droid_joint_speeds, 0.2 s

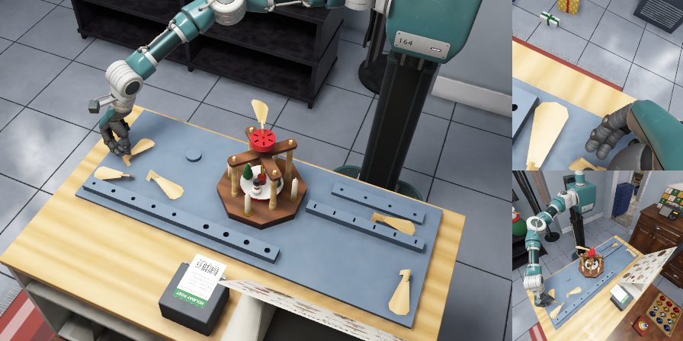R joints 85 63 -117 39 107 -55 76, 539 -642 850, 24 41 -88, -7 -90 -44, 16, tips 15 31 125, 24 62 125, 6 62 125, -10 40 66, -22 39 60. Torso joints 703. Base. Camera 1282 65 1948, -58 -25 -78, -40 92 1

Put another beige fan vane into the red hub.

[-0.15, -0.10, 0.04, -0.08, 0.05, 0.07, 0.01, 0.84, 0.000, 0.000, 0.000, 0.000, 0.000, 0.000, 0.000, 0.000, 0.000, 0.000, 0.000, 0.000, 0.000, 0.000, 0.000, 0.000, 0.000, 0.000, 0.00]
